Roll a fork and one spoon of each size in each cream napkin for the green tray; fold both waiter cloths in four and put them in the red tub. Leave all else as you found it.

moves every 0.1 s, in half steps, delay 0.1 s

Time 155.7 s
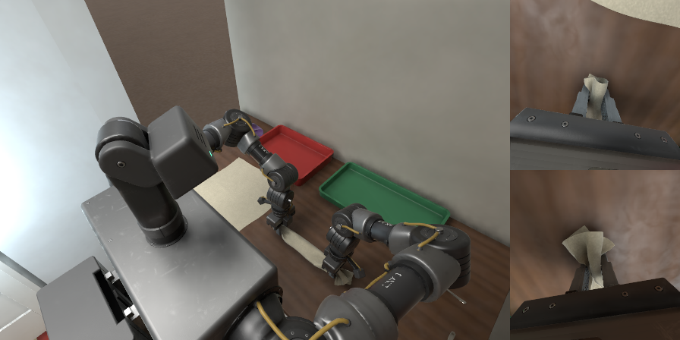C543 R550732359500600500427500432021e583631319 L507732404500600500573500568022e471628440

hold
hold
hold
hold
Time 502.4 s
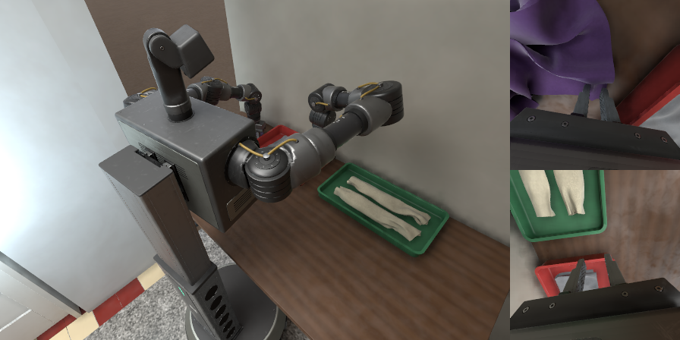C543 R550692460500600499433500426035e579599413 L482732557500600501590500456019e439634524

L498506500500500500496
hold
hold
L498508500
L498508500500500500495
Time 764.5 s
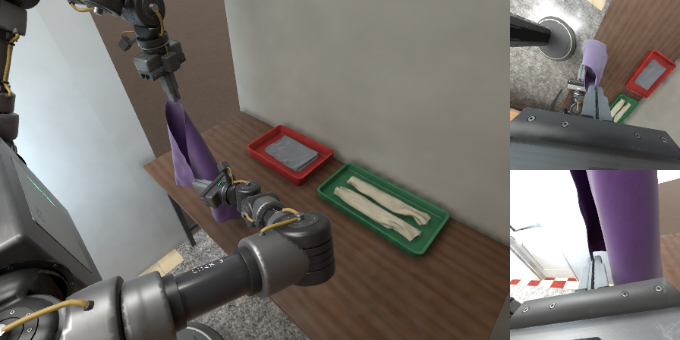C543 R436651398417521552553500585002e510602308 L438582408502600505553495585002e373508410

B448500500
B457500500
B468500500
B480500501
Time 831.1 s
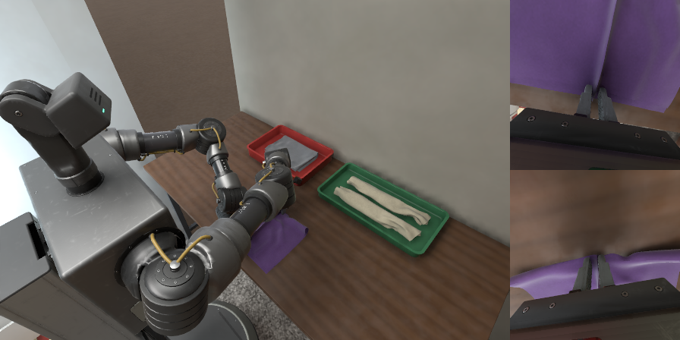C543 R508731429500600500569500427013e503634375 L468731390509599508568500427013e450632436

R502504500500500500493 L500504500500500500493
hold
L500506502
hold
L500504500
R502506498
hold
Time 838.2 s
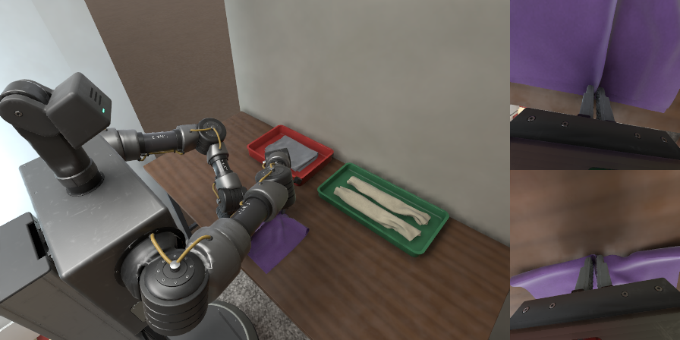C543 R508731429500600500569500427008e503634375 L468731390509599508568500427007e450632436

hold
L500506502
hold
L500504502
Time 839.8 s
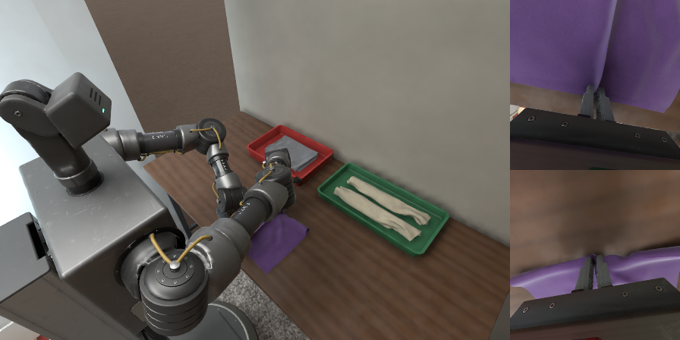C543 R508731429500600500569500427008e503635375 L468731390509599508568500427007e450632436

hold
hold
hold
L500506502
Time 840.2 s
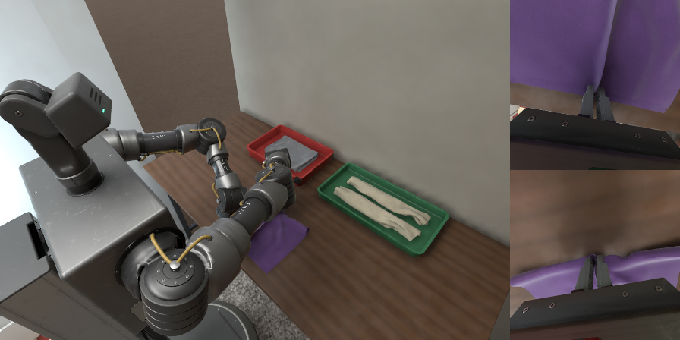C543 R508731429500600500569500427008e503634375 L468731390509599508568500427007e450632436

hold
L500504502
hold
hold
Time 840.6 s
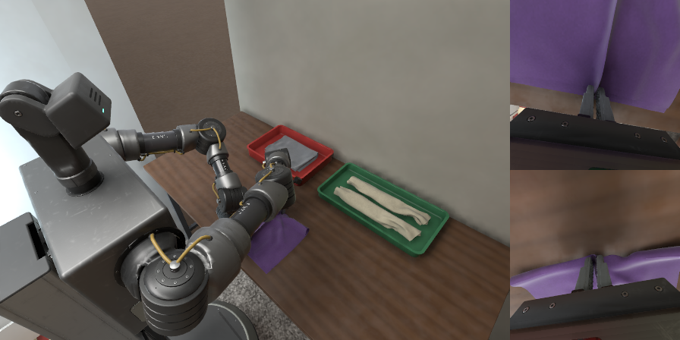C543 R508731429500600500569500427008e503635375 L468731390509599508568500427007e450632436

hold
hold
hold
hold
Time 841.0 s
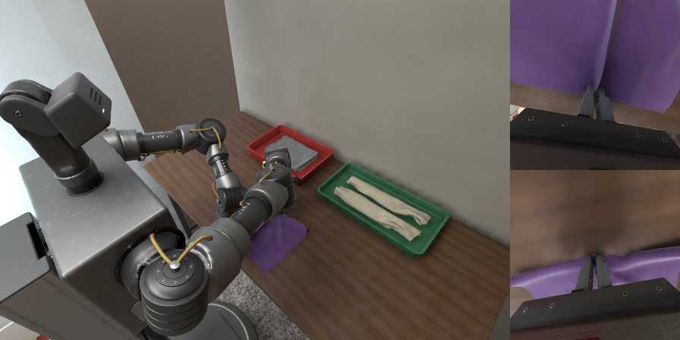C543 R508731429500600500569500427008e503634375 L468731390509599508568500427007e450632436

hold
hold
L500506502
hold
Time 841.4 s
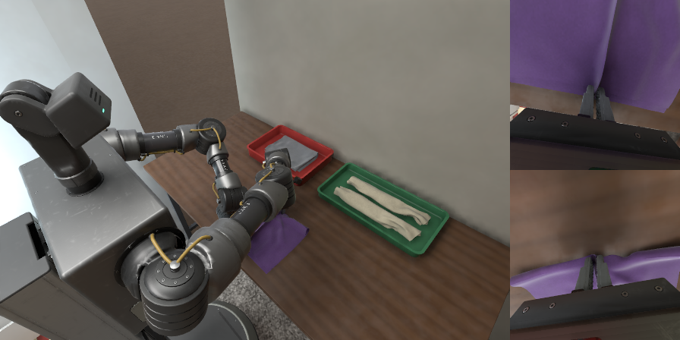C543 R508731429500600500569500427008e503634375 L468731390509599508568500427007e450632436

hold
L500504500
hold
hold
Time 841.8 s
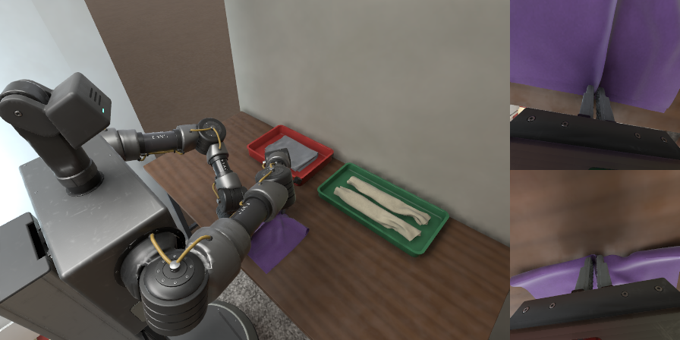C543 R508731429500600500569500427008e503635375 L468731390509599508568500427007e450632436

hold
hold
L500506502
hold
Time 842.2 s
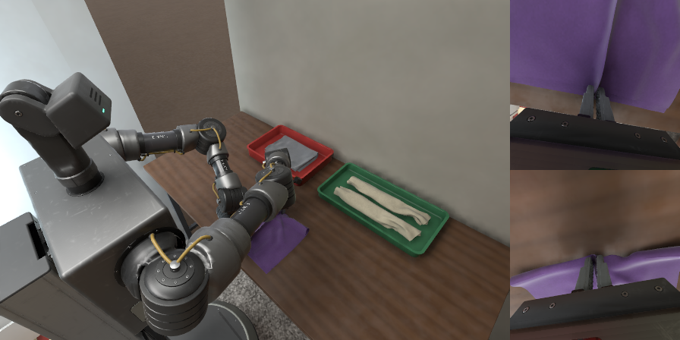C543 R508731429500600500569500427008e503634375 L468731390509599508568500427007e450632436

L500504502
hold
hold
hold
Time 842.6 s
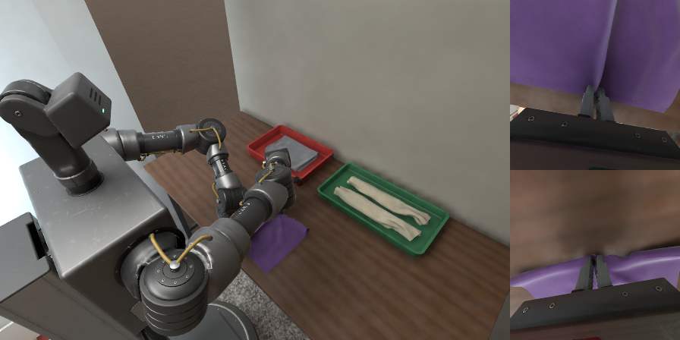C543 R508731429500600500569500427008e503635375 L468731390509599508568500427007e450632436

hold
hold
R502504500500500500504 L500504500500500500504
hold
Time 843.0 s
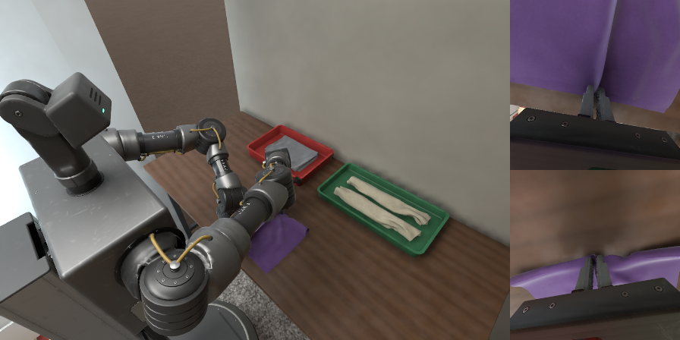C543 R508731429500600500569500427008e503635375 L468731390509599508568500427007e450632436

hold
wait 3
R502504500500500500494 L500506502500500500495
R502504500500500500494 L500506502500500500495
R502504500500500500494 L498506502500500500495
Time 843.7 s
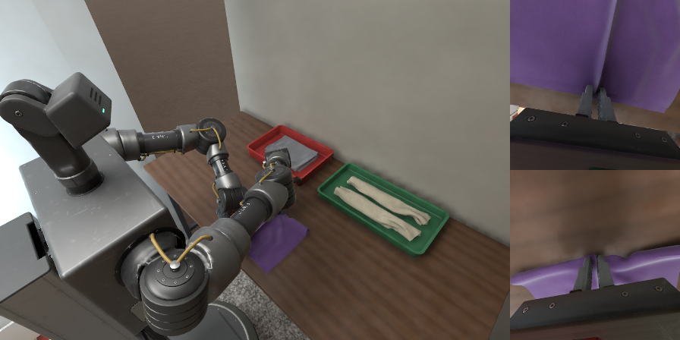C543 R508731429500600500569500427012e503634375 L468731390509599508568500427011e450632436

hold
hold
hold
hold
L500506500500500500490
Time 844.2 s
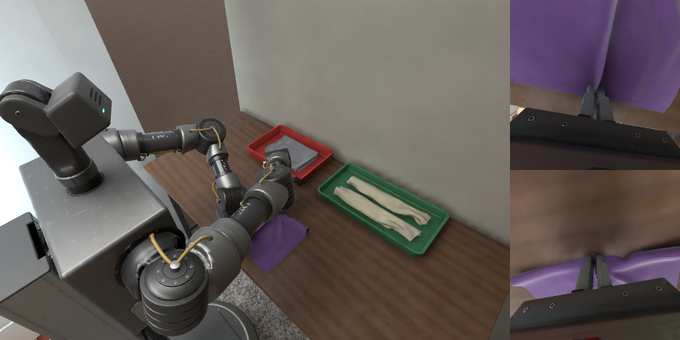C543 R508731429500600500569501427008e503634375 L468731390509599508568500427006e450632436

hold
L500506500
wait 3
R500500498 L500502500
R500496498 L500496500
R502486500 L500486500
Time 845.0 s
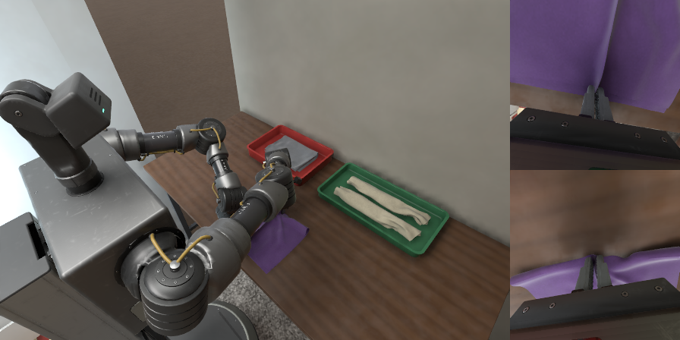C543 R508731429500600500569501427008e504634375 L468731391509599508568500427004e450632436

R502476500 L500478500
R500470500500502498500 L498470500
R500468500 L500468500500500502500
R500468500498502500495 L500466500
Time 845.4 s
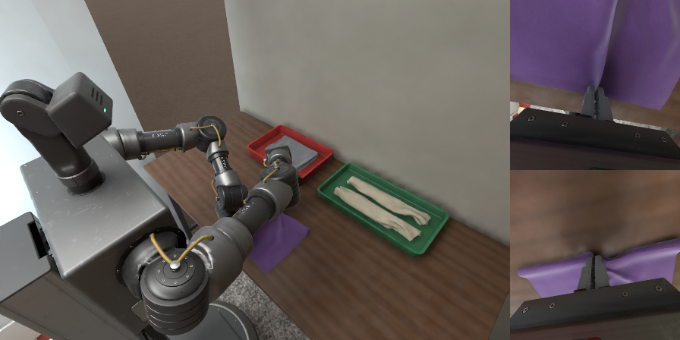C543 R509728429500600500569500427003e506632374 L468728391509599508568500427004e450630437

R500466500498500500500 L500466500
R500464500 L500464500
R500460500 L500462500
R500458498 L500458500
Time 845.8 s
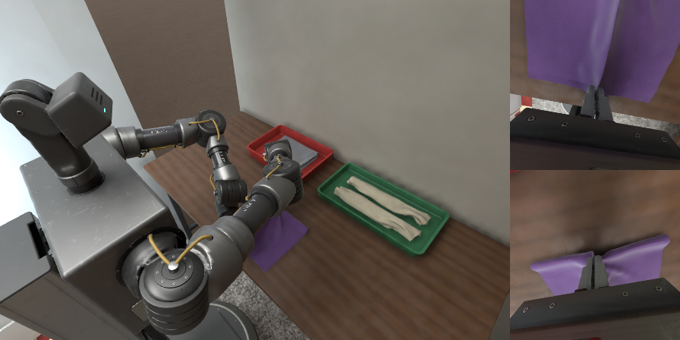C543 R509721429500600499568499427002e509628374 L468721391509599508568500427004e451625437

R500458498 L500458500e510452499
R498458500e516462497 L502458500498500502500e512438493
R500458500e512454501 L500458500e508440495
R500458500e508450503 L500458500
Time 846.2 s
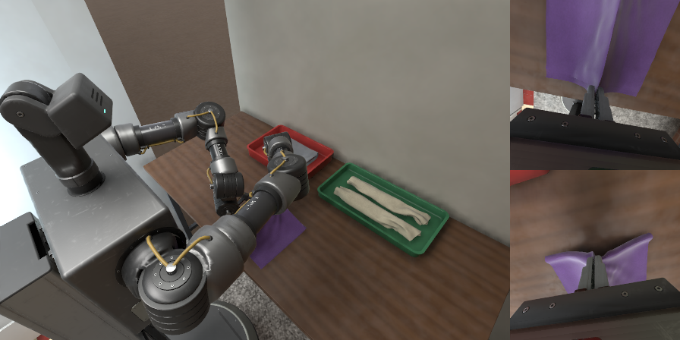C543 R508714429500600500568499427002e512623373 L468714391509599508568500427004e453617437

R500462500 L498462498
R498470500 L500472500
R500478500 L500480500500500502500
hold
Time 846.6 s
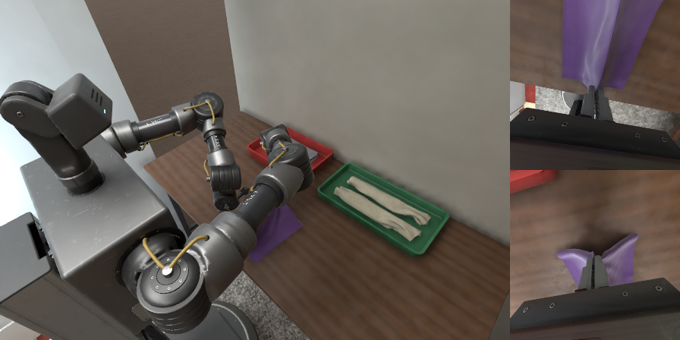C543 R508706429501600499568499427002e514615373 L468706391508599507568500427004e453609438

L500496500
R500500500
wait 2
R500494500 L500494500
R500486500e502484500 L500486500
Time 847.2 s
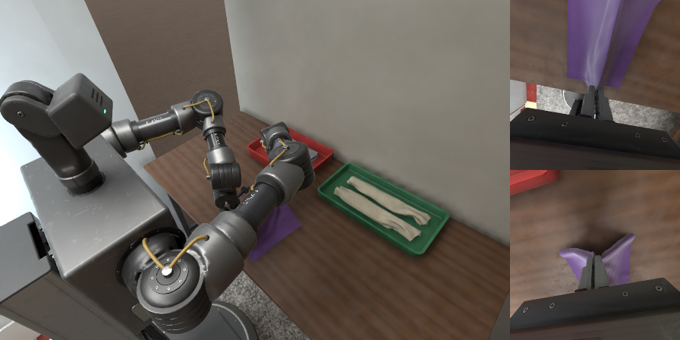C543 R508705429500600499568499427002e514614373 L468705391507599507568501427004e453608438

R500474500e504468500 L500474500
R500466500e506466498 L500466500e504456498
R500458498e508464495 L500458498e504436494
R500454498500498502500 L500454500e500434494
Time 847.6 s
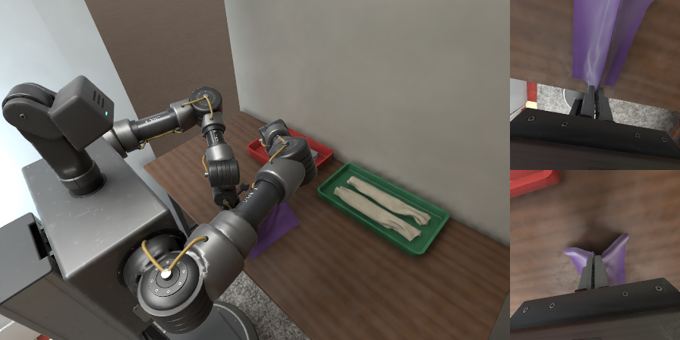C543 R509701429501600499568499427002e515610373 L468701391507599507568500427004e453605438

R500454498 L498454498500500500500e496450498
R500454498500500500500e506456496 L496454502e491458509
R500456498500506500500e506456494 L492456507500504500500e489460511
R502458496500510500500e507460491 L489460513500510500500
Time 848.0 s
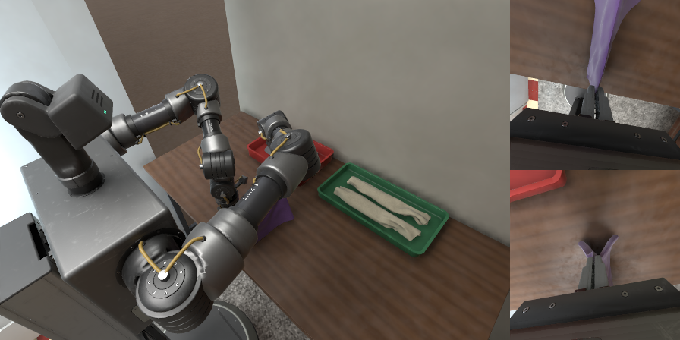C543 R508693429500600500569500427002e516603372 L468693391508599507568500427004e452594437

R502460494500516500500e509466489 L483460519500516500500
R501462492500520500500e507464489 L480462522500520500500
R503462490500524500500e507464489 L476462526500524500500
R501464490500524500500e505462490 L474464526500524500500
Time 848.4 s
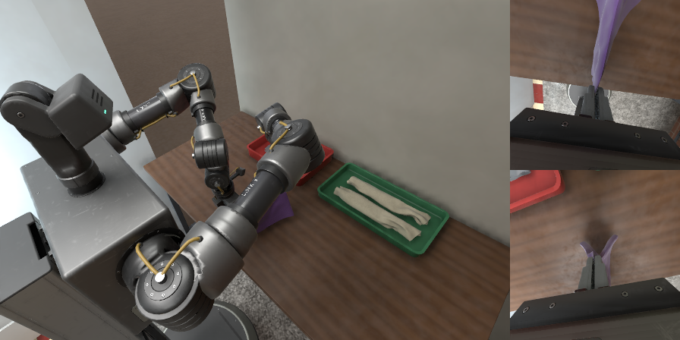C543 R509685428500600500562500421002e517596370 L466685394509599507562500421004e449587441

R499468488500524500500e505466490 L476468530500524500500
R499472488500526500500 L476472530500526500500
R497478486500528500500 L476478534500528500500
R495482484500530500500e509484489 L475484536500530500500
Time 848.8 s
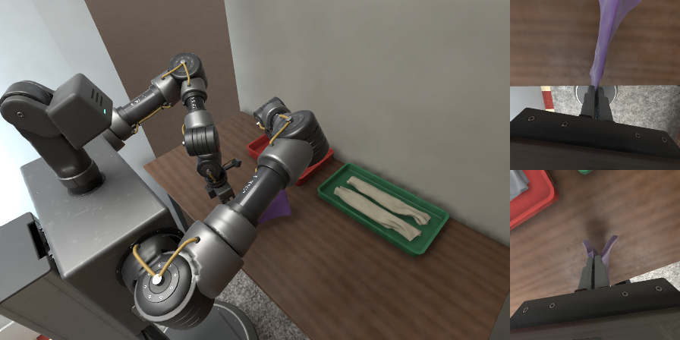C543 R509679425500600500548500412002e518590368 L461679399510599505548500413004e442582448

R491486485498530500500e505478490 L475488540500530502500
R491488483498530500500e505480490 L475488540500530500500
R489488483500530500500 L473488540500532500500
R491490483500532500500 L475488540500532500500
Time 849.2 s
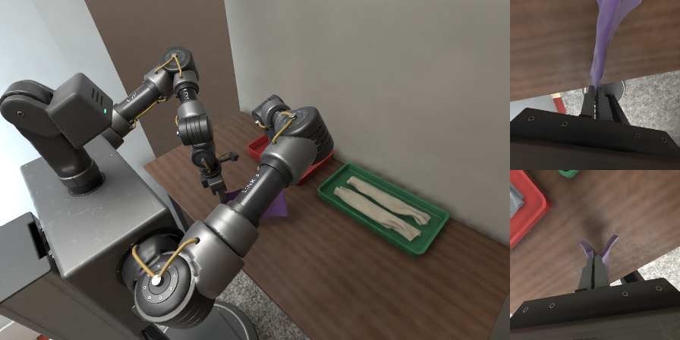C543 R508676423500600500531500405002e520586366 L457676406510599503531500405004e434580456

R491488483500532500500e509490489 L475488540500532500500
R491490483500530502500e505480490 L477490540502530500500
R487490485500530500500 L477492540502530500500
R481492485500530500500 L479494540502530500500
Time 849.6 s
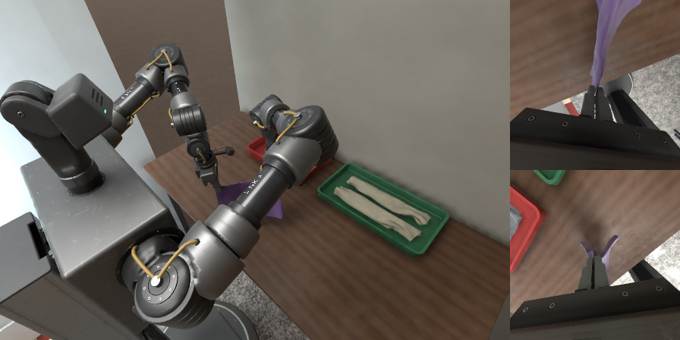C543 R506674419500600500511500401002e522584364 L452674414511599501510500401004e424579464

R477494486500530500500 L481494542502530500500
R477496484502530500500 L483496543502530500500
R475498486502530500500e504492494 L485496543502530500500
R475496484502532500500e498482496 L485498541502530500500
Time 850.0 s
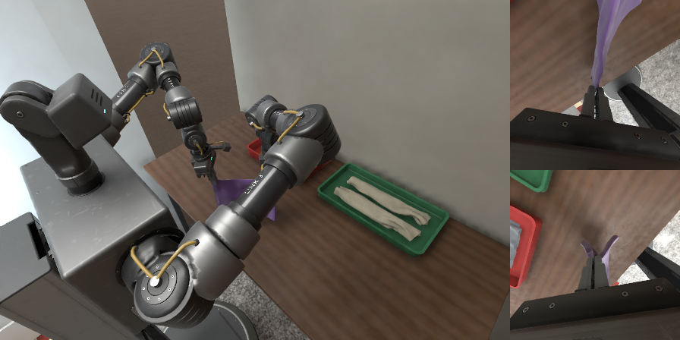C543 R502673417500600501491501400002e523584362 L448673422511599500491501400004e414580471

R473496484502530500500e496484498 L485498541502530500500
R471496484502530500500 L485498541502532500500
R471498486502530500500 L485496541502532500500
R471498486502532500500 L487496541504532500500
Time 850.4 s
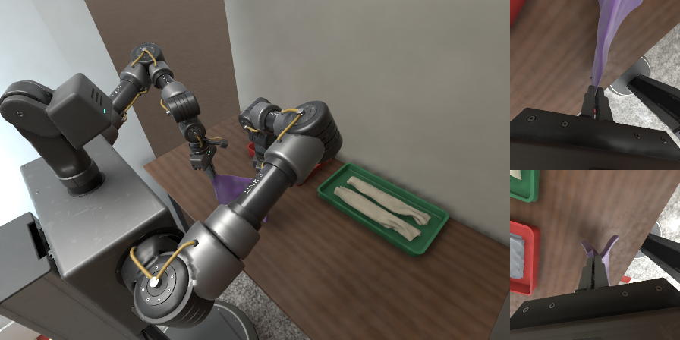C543 R497672414501600502472502404002e523581362 L445673430511599499471502404004e404581476

R471498488502532500500 L489498541504530500500
R467498488502530500500e488490507 L491498541502530500500e457500513
R461498489502530500500e479480512 L493498539502530498500
R459498491502530498500e477482514 L495498538502530498500
